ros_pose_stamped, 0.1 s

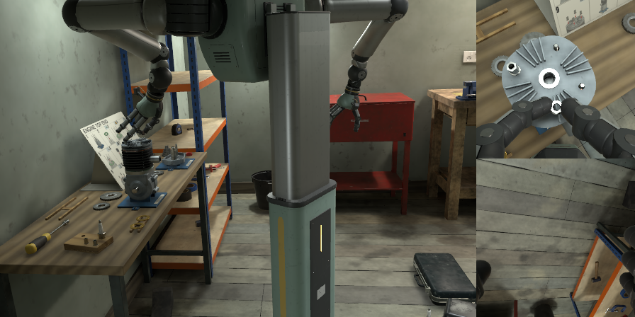R 94 -635 202, 26 5 -96, 62 76 21, 117, tips 0 -68 145, 23 67 147, 0 67 147, -23 67 147. L 515 74 282, 56 -1 -83, -4 -100 -1, 5, tips 0 13 144, 23 -89 140, 0 -10 146, -23 -87 141. Base. Camera -784 1033 596, 64 -72 -27, -76 -65 -5
right_pose: {position: {x: 0.0941, y: -0.6346, z: 0.2015}, orientation: {x: 0.340, y: 0.931, z: 0.070, w: 0.116}}
right_gripper: {position: 0.1173}
right_thumb: {thumb_x: 0.0000, thumb_y: -0.0683, thumb_z: 0.1451}
right_index: {index_x: 0.0230, index_y: 0.0666, index_z: 0.1471}
right_middle: {middle_x: 0.0000, middle_y: 0.0667, middle_z: 0.1467}
right_ring: {ring_x: -0.0230, ring_y: 0.0671, ring_z: 0.1468}
left_pose: {position: {x: 0.5153, y: 0.0742, z: 0.2816}, orientation: {x: 0.956, y: -0.018, z: 0.294, w: 0.002}}
left_gripper: {position: 0.0050}
left_thumb: {thumb_x: 0.0000, thumb_y: 0.0131, thumb_z: 0.1445}
left_index: {index_x: 0.0230, index_y: -0.0893, index_z: 0.1398}
left_middle: {middle_x: 0.0000, middle_y: -0.0096, middle_z: 0.1463}
left_ring: {ring_x: -0.0230, ring_y: -0.0872, ring_z: 0.1412}
base: {forward: 0.0000, left: 0.0000, turn_left: 0.000}

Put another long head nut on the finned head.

right_pose: {position: {x: 0.0944, y: -0.6344, z: 0.2020}, orientation: {x: 0.340, y: 0.931, z: 0.070, w: 0.117}}
right_gripper: {position: 0.1177}
right_thumb: {thumb_x: 0.0000, thumb_y: -0.0692, thumb_z: 0.1451}
right_index: {index_x: 0.0230, index_y: 0.0659, index_z: 0.1472}
right_middle: {middle_x: 0.0000, middle_y: 0.0665, middle_z: 0.1471}
right_ring: {ring_x: -0.0230, ring_y: 0.0662, ring_z: 0.1468}
left_pose: {position: {x: 0.5224, y: 0.0468, z: 0.2799}, orientation: {x: 0.951, y: -0.056, z: 0.303, w: 0.014}}
left_gripper: {position: 0.0000}
left_thumb: {thumb_x: 0.0000, thumb_y: 0.0049, thumb_z: 0.1412}
left_index: {index_x: 0.0230, index_y: -0.0896, index_z: 0.1399}
left_middle: {middle_x: 0.0000, middle_y: 0.0033, middle_z: 0.1408}
left_ring: {ring_x: -0.0230, ring_y: -0.0871, ring_z: 0.1412}
